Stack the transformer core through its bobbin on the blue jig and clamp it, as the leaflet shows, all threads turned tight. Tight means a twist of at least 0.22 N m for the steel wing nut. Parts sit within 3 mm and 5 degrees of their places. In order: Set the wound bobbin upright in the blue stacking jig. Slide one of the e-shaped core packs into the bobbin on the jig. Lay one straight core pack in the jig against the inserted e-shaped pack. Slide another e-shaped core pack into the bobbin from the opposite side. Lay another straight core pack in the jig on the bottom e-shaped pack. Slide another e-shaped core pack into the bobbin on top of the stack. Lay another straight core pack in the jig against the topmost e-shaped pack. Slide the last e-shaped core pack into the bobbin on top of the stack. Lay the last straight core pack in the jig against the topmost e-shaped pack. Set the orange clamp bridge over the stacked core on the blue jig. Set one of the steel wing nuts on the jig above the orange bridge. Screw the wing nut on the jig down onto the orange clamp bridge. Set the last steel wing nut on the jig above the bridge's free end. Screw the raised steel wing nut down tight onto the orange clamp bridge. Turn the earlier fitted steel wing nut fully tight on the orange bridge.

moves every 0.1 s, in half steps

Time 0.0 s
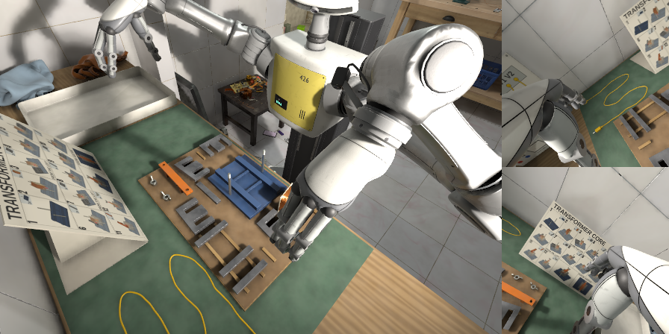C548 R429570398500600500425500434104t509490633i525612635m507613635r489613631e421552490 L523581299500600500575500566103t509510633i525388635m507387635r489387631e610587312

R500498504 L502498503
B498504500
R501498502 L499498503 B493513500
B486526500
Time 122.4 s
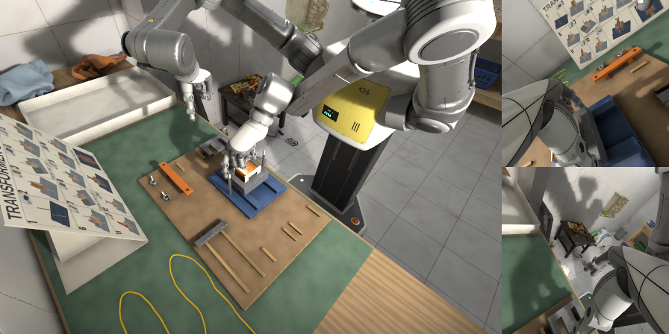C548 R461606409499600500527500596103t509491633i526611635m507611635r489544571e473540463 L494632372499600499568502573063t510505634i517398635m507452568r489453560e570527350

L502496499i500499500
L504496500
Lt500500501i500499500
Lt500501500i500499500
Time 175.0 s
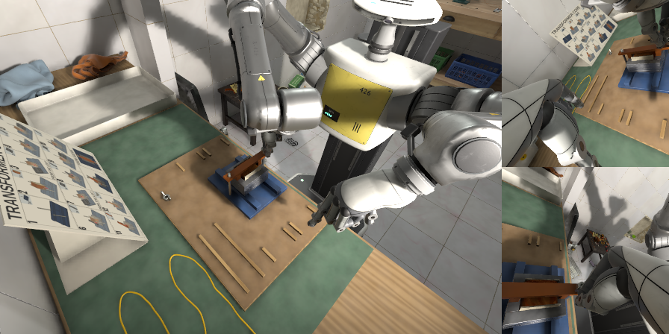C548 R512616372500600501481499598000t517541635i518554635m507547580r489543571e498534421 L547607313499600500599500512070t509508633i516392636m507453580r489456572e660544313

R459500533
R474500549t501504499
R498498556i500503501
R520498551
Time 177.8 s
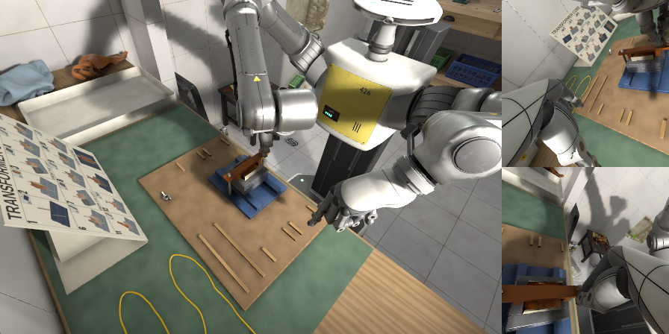C548 R510617372500600500482500598000t517542635i518554635m507548570r489545562e497535422 L546607313500600500599500512070t509508633i516392636m507453580r489456572e660543313

R472500546t502509497i501495498r500499505
R493500556t501508498i500498499m500500504r500500503
R513498554t501507499i499500500m500500503r500500503
R532496539
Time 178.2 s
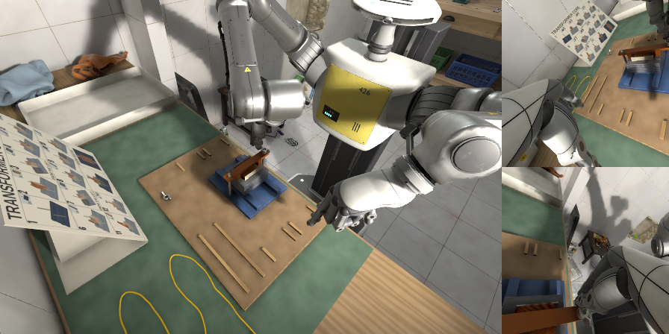C548 R507617382500600500481500598000t517540636i518553635m507547577r489544568e493532430 L546607313500600500599500512070t509508633i516392636m507453580r489456572e660544313

R544498517t501505499i500502501m500500501r500500501
R546500494t501507498i500498499r500500501
R540500473t501514495i502488495m500500499r500500499
R524500456t502518493i503482493m500500497r500500497e525512458
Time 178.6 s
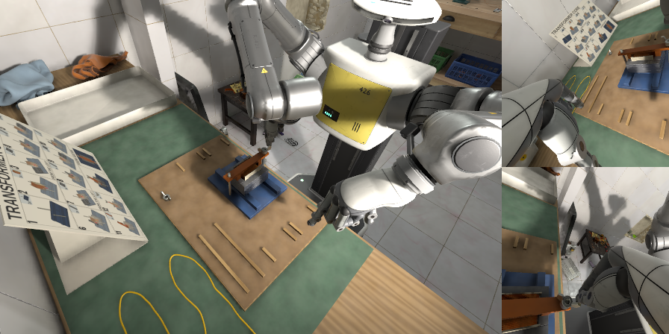C548 R516617381499600500481500598000t518546635i518557636m507547578r489544569e496531426 L546607313500600500599500512070t509508633i516392636m507453580r489456572e660544313

R504500450t502522491i504477490e520516461
R482500457t502522491i504476490m500500497r500500497e510518470
R466500472t503516494i503482493m500500497r500500497
R456500494t501506497i501492497m500500497
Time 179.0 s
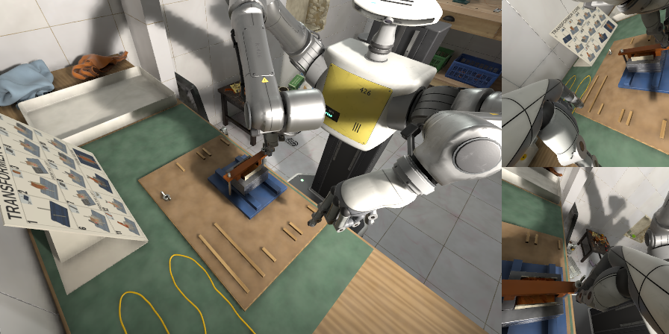C548 R514617372500600501481499598000t518546634i518557636m507547573r489544565e499534421 L547607313500600500599500512070t509508633i516392636m507453580r489456572e660544313

R456500516t501507497i501490497m500500497r500501497
R461500536t503516494i503482493m500501498
R477500550t505523490i504478490m500501498
R499498555t503524490m500501498r500501499
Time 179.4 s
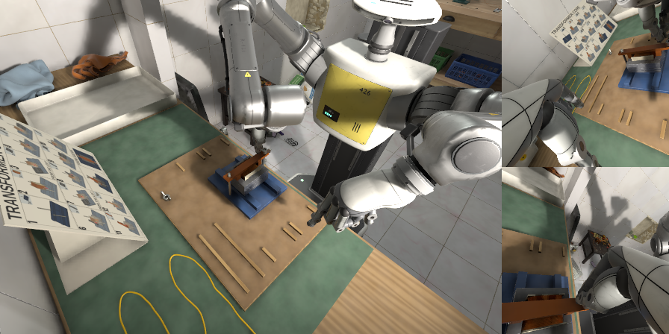C548 R506617378500600500481500598000t517544635i518554635m507548570r489545562e494534427 L546607313500600500599500512070t509508633i516392636m507453580r489456572e660544313

R521496548t503524491m500501498r500501499
R538498530t502522491i504478489r499501499
R546498509t502522491i503480491m500500499e519492488
R545500486t502519493i503483493e526498470
